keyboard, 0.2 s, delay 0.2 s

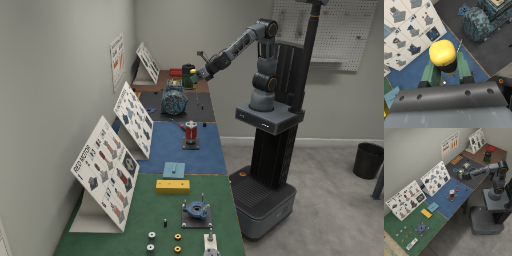R 37 516 1620, -69 63 36, 47 0 88, 33. Base. Camera 840, 2 45 89, 100 -4 0

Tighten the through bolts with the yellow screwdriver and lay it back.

> a5 f4 s38 i2 q3 j4 x32
